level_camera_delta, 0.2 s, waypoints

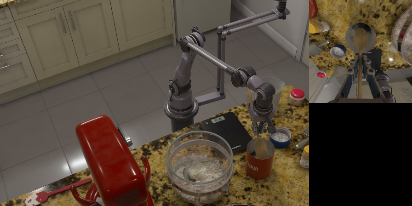R 281 1234 1065, -1 99 14, -98 2 -20, 9. Camera 2345, -7 70 71, 100 9 0

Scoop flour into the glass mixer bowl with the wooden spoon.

R502529492510500502491
